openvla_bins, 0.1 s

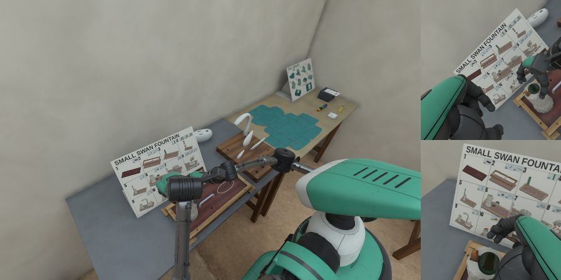R -89 226 852, -41 85 32, -66 -52 54, 68, tips 15 5 124, 24 88 125, 7 88 125, -10 40 66, -22 39 59. L -100 180 638, -4 73 68, 48 61 -63, 12, tips 15 -28 124, 15 -66 126, 7 -43 74, -10 -40 66, -21 -39 60. Base. Camera 889, 4 -74 -67

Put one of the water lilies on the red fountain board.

132 119 124 130 127 127 182 128 128 128 128 128 128 128 128 128 128 128 128 128 128 128 128 128 128 128 128 128 32 128 128 128 128 128 128 128 128 128 128 128 128 128 128 128 128 128 128
